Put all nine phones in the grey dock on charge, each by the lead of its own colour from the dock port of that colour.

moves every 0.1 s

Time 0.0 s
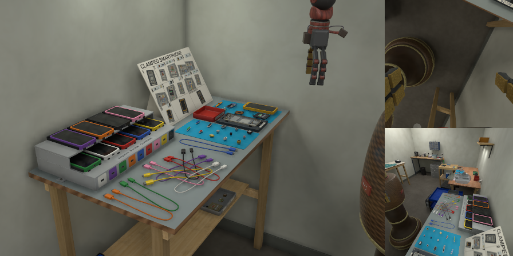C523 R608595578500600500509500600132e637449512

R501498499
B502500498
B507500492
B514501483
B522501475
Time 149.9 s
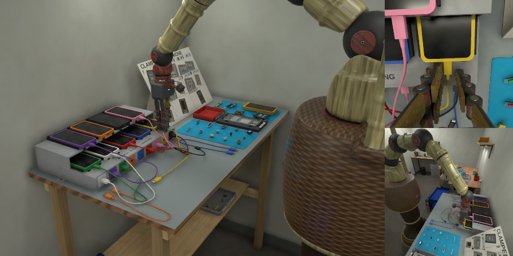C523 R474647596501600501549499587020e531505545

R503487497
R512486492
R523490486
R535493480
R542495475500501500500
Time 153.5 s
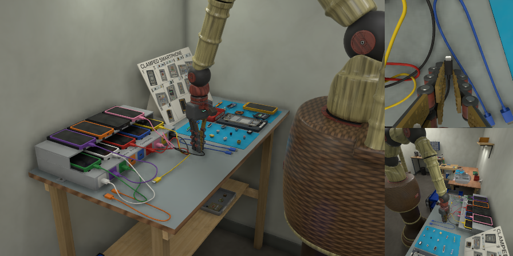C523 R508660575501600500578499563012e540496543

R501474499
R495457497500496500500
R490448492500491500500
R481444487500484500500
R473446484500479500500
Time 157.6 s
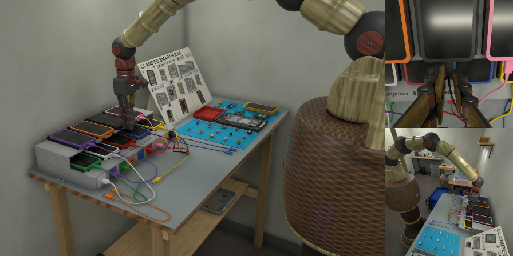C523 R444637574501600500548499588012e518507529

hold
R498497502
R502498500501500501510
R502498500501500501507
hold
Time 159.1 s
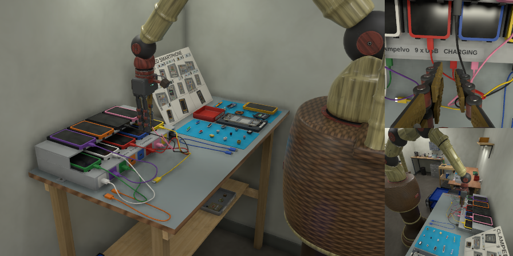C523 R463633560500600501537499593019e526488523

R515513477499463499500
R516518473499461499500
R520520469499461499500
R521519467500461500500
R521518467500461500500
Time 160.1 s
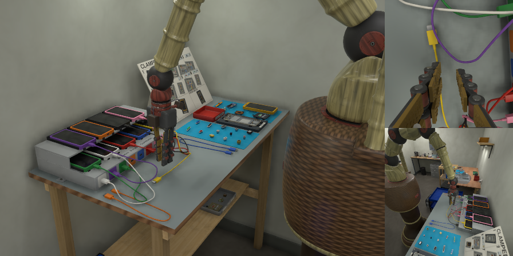C523 R478651533501600501421500561024e524489513

R511515486500489500500
R507514491
R504509496
R501502499
hold
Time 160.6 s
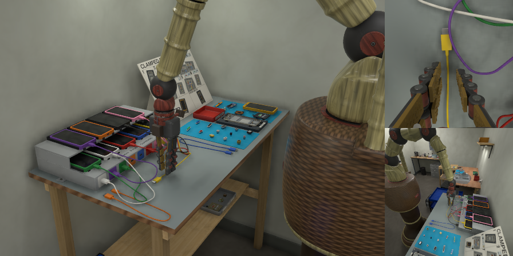C523 R480657529501600501417500556024e522493511

hold
R502502501499499500500
R502507501
R502508501
R501505499
R497501494
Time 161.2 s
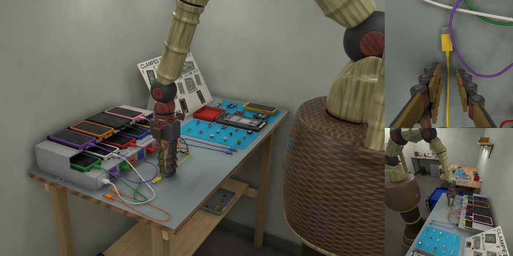C523 R480660529501600500416501555024e521495512

R493499489
R491498486
R492498487
R494498489
R496499492500500500477
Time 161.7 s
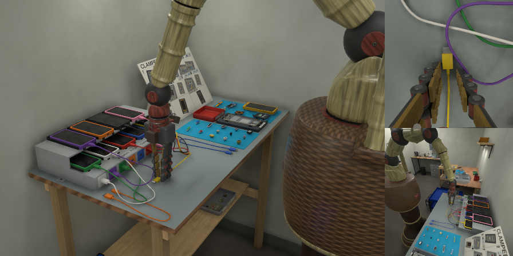C523 R476660523501600500416501555024e519496508

R498500495
hold
hold
hold
hold
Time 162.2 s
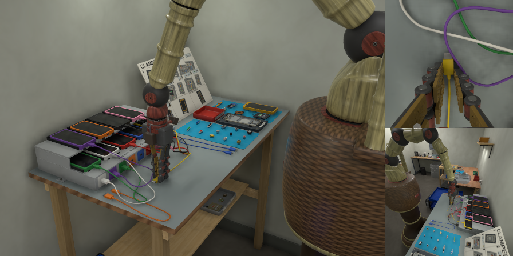C523 R475660522501600500416501555016e518496507

hold
hold
R511494504
R520488508500501500500
R524482513500507501500
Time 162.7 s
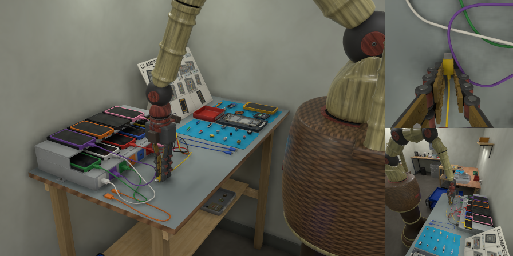C523 R479659523501600500417501555015e520494508

R524478517500515500500
R527473523500525500500
R531468529500532499500
R531465534500535499500
R528466537500536499500
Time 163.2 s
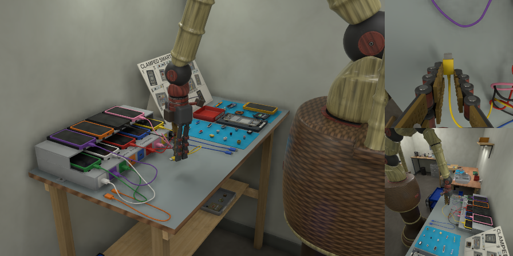C523 R492645536500600500448500585015e532481515

R516471541501536499500
R504476545501536499500
R489483549501536499500
R480487552501535500500
R477490553501535500500
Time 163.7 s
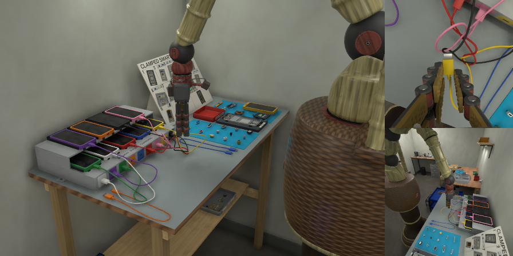C523 R492635559501600500508500600015e539478525

R477492552501533500500
R480503544501528501500
R484517534501522501500
R491533519501512501500
R495541508501504501500
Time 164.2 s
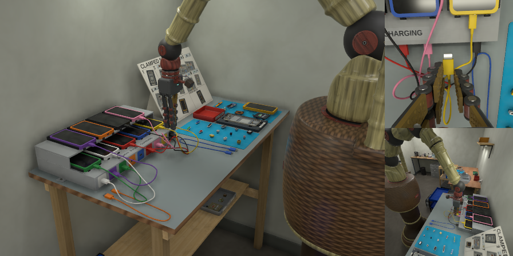C523 R483640579501600500550500587015e535490536

R499541500
R501533499
R503520502
R505511505500500500500
R504503505
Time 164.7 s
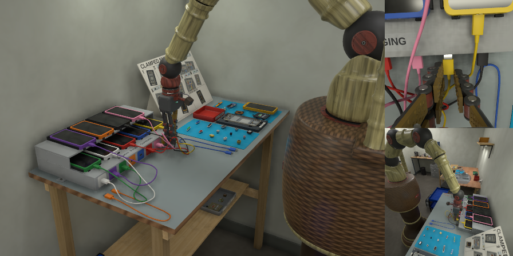C523 R483655581501600500550499587015e532502540

hold
hold
hold
hold
hold
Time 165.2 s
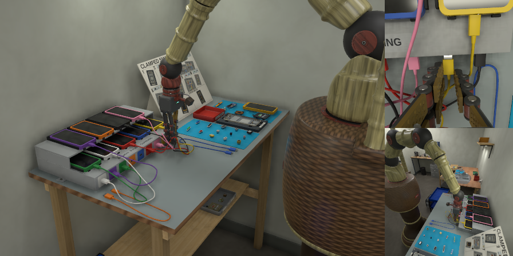C523 R483655581501600500550499587015e532502540

R501499498
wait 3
R501498499
hold
R499498500
R498498501
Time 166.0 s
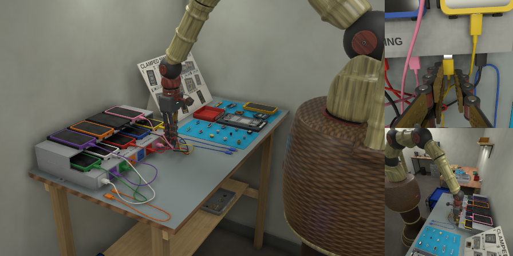C523 R483655581501600500550499587015e532502540

R495497502501500501500
R493497504
R490496505501500502500
R488495507
R488494507
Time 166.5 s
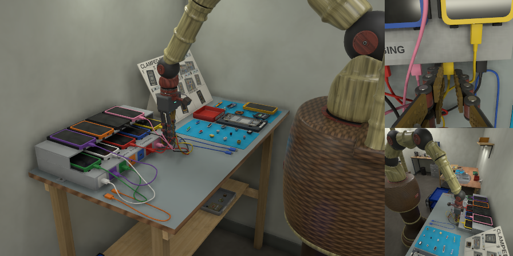C523 R480655582501600500550499586015e531504540

R489493507502500503500
hold
hold
R496496503501500502500
R501498500501500501510
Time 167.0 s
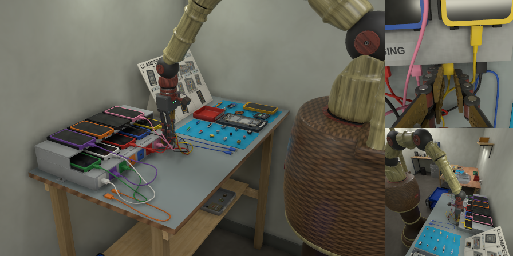C523 R480655582501600500550500587015e530505540

R502498499501500501505
hold
R502498499
hold
hold
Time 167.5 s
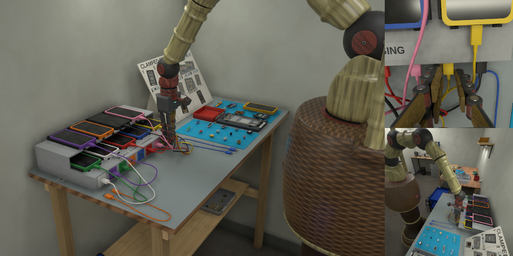C523 R481655582500600501550499587020e531503540

R501497499
R502492499
R502485499
R502474499
R504466498500501500500
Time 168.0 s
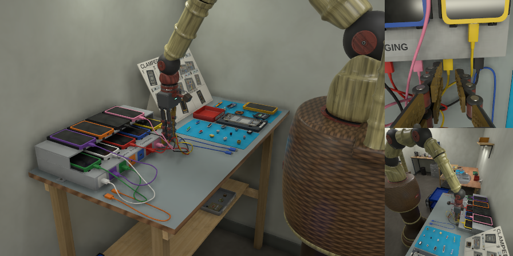C523 R481650582500600501550499587020e532499539

R513467498500505500500
R521476497500512499500
R521488497500523499500
R515496499500533500500
R515502498500538500500
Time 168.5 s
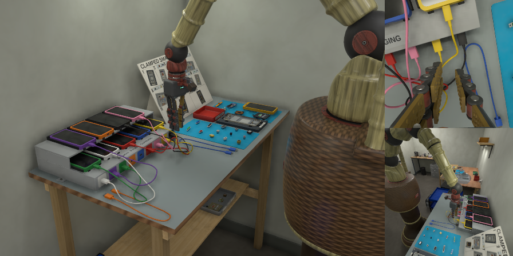C523 R488641581500600501573499569020e538489537

R518504497500540500500
R522505496500540500500
R525505496500540500500
R527506496500539500500
R526506496500539500500
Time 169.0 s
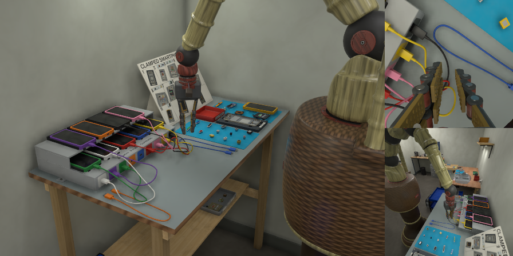C523 R499644580501600501600499506020e542487539

R526507496500540500500
R525506497500540500500
R525506496500539500500
R526506496500539500500
R526506497501540500500
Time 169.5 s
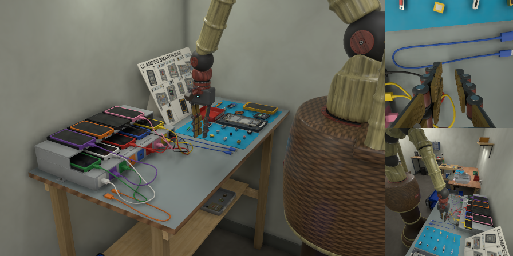C523 R512648578500600500581500441020e547487541

R526507496501540500500
R525507496500539500500
R525506496500539500500
R526506497500540500500
R525506497501540500500
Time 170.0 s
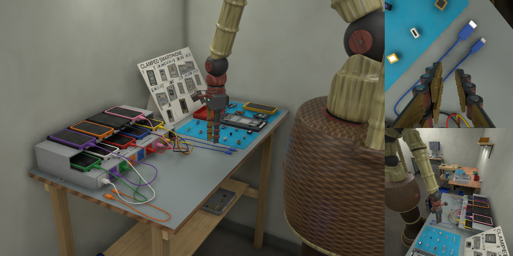C523 R524652577500600500524500403020e552487544

R520504497500539500500
R514503497500538500500
R513503498500535500500
R515504497501529499500
R517505497501518499500
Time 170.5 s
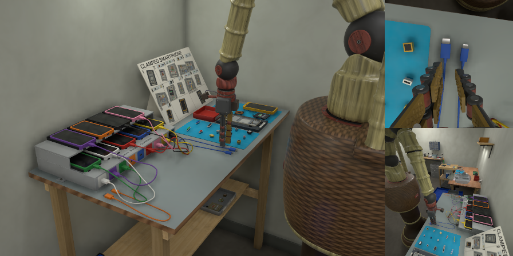C523 R533655576500600500462500407020e555488546

R516506497
R511504498500501500500
hold
hold
hold
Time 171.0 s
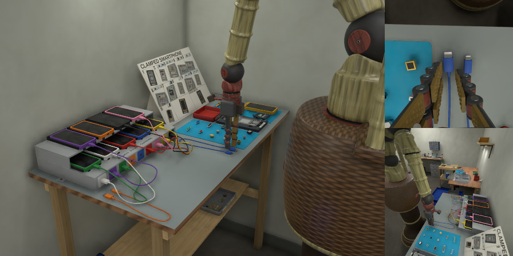C523 R537657576501600500456501410020e557489547

hold
hold
hold
R500498498
hold
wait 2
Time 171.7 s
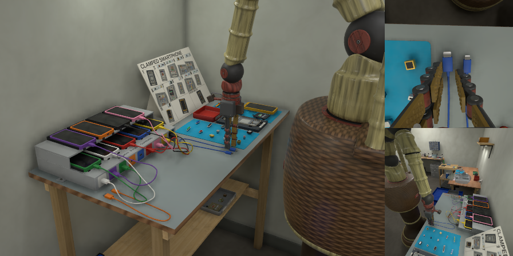C523 R537657576501600500456501410020e557489547

R501503499
R502507500
R502508499500499500500
R501506500500499500480
R500503499
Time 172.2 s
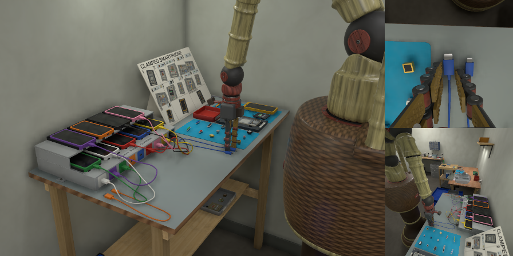C523 R537660576501600500457500410020e556491549

hold
R500502499
R501501499
hold
hold
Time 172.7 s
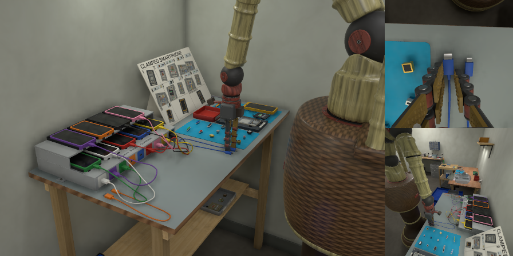C523 R537660576501600500457500410015e556492549

hold
hold
R500489499
R498475499
R492459500500495501500
R486450500500490500500
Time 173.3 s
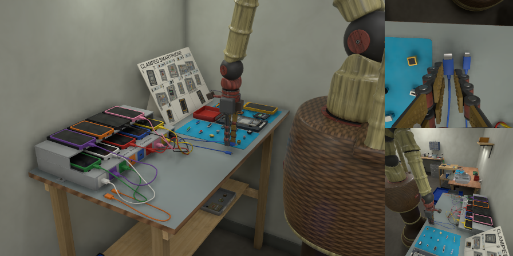C523 R536652576500600501459501409015e558485545

R479444500500486500500
R474441500500484499500
R472439501499483500500
R472439501499482500500
R472441497499482500500
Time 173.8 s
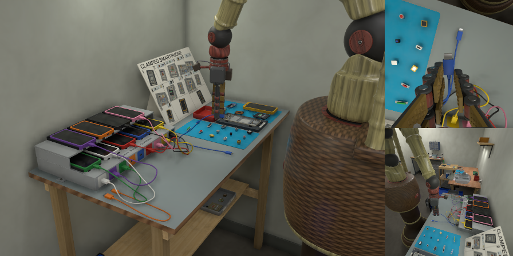C523 R524623577500600501485501401015e561466532

R471445491499481500500
R473455484499474500500
R475466479499466500500
R475474473500462500500
R474477470500461500500
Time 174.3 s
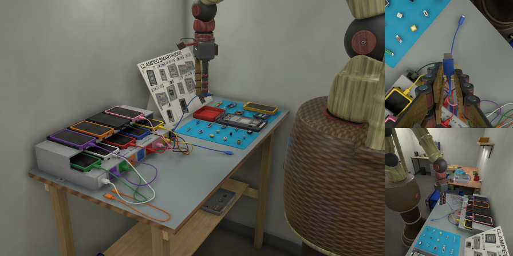C523 R510603569500600501534501406015e562456520

R474477468499461500500
R474477467499461500500
R474477467499461500500
R475477468499461500500
R475479469499461500500
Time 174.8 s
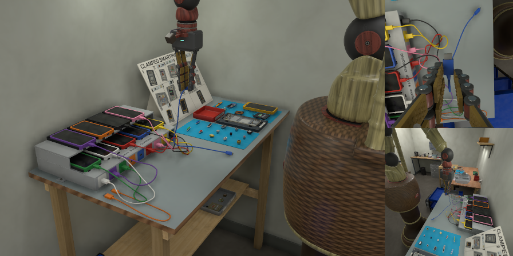C523 R496592553501600501586500449015e560451509

R474482471499461500500
R474493475499461500500
R474506481499461500500
R475528490499461500500
R476545499499462501500
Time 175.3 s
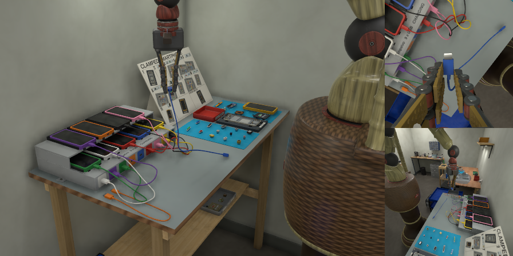C523 R482592541501600501599499515015e552454505

R478557504499464501500
R478559506500465501500
R479559506500465501500
R480558505500465501500
R483554505500468502500
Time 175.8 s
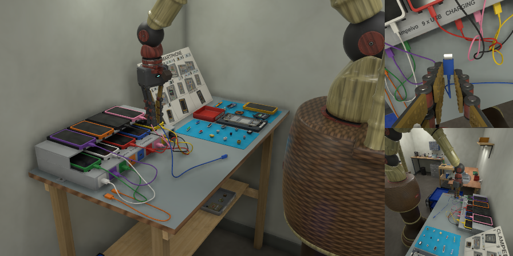C523 R470622543502600500571499570015e533475512

R486550505500472502500
R490549505500482502500
R494550503
R498546503
R500537503
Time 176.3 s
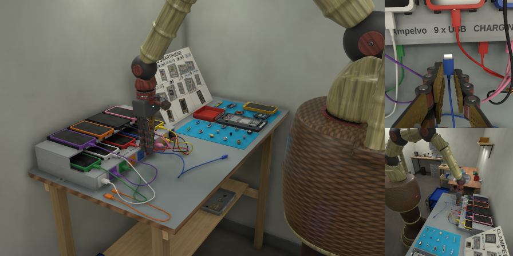C523 R464648545502600500549500587015e522495517

R502523507
R503511510
R502502509
hold
R502499500
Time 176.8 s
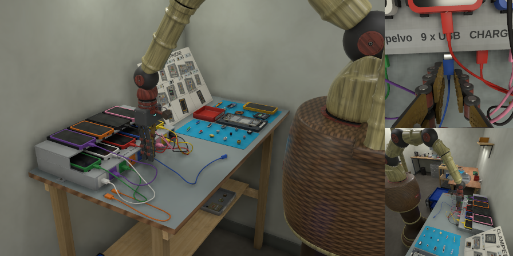C523 R465655548500600500550500587015e521501520

hold
hold
hold
hold
R502498502
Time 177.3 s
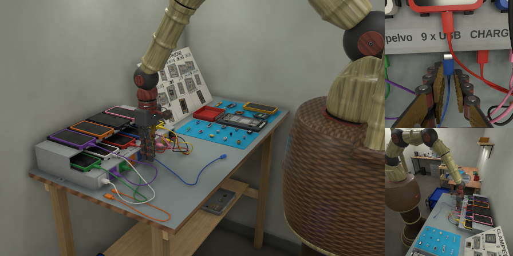C523 R465655548501600500550500587015e521501520

hold
hold
hold
hold
hold
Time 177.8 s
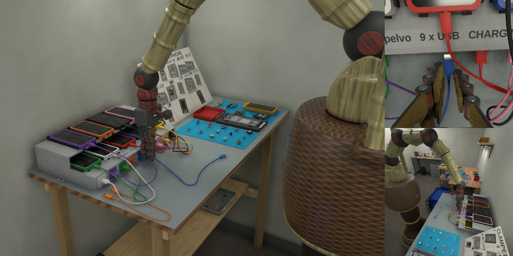C523 R465655548501600500550500587015e521501520

hold
hold
hold
hold
hold
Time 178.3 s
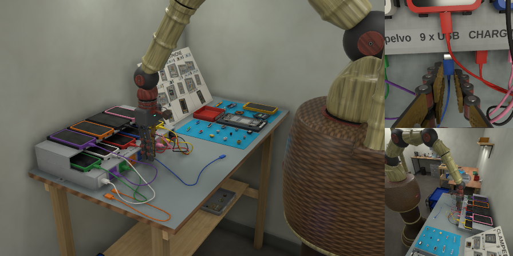C523 R465655548501600500550500587015e521501520

hold
R501499501500499500500
R499499502500498500500
R497499503
R496498503
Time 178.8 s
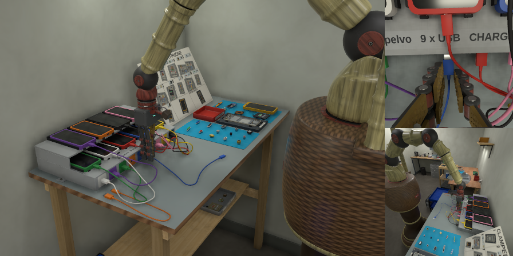C523 R464655549501600500548500588015e520502520

R495497504
R494495505501500501500
R491495507
R488494509502500503500
R487493509
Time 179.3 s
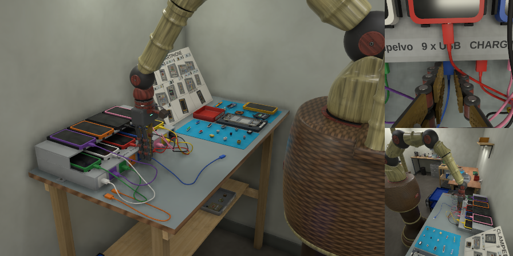C523 R462655550502600500548499588015e520504521

R487493509502500504500
hold
hold
R496495504502500502500
R502497501501500501510
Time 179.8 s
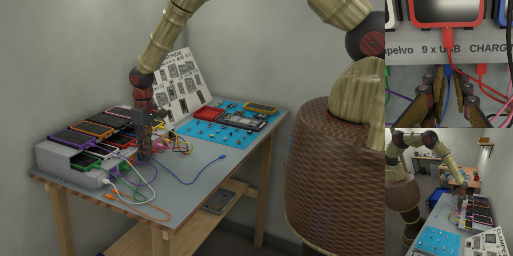C523 R461655550502600500548499588015e519504521

R503498500501500501507
hold
hold
hold
hold
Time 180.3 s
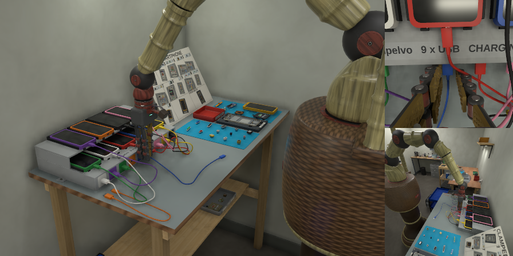C523 R462655550501600501548499588022e520503520

R502497499
R502493500
R502486500
R502475500
R502464500
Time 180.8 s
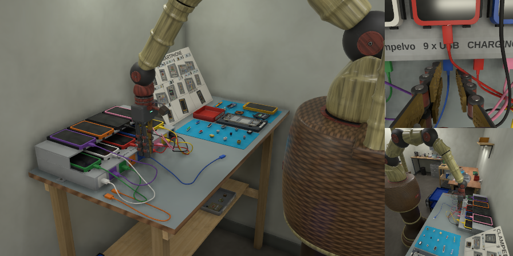C523 R462651550501600501548499588022e521499519

R501451501
R503444501500501500496
R512451502500506500500
R524466503499513500500
R533487504499523499500
